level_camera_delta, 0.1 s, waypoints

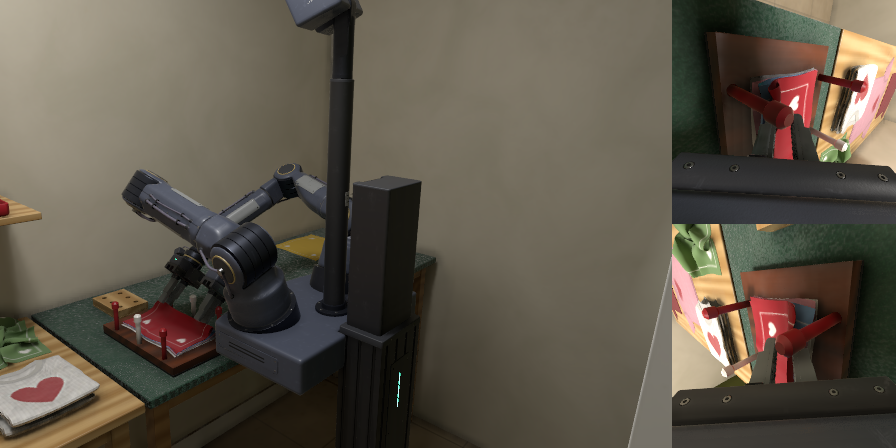R -456 606 1308, -45 70 -55, 44 71 55, 16. L -329 606 1207, -44 70 -55, -44 -71 -55, 16. Base. Camera 680, 1 27 96, 100 -4 0

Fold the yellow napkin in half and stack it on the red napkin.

R499501499500500500500 L499500499500500500500 B500501500
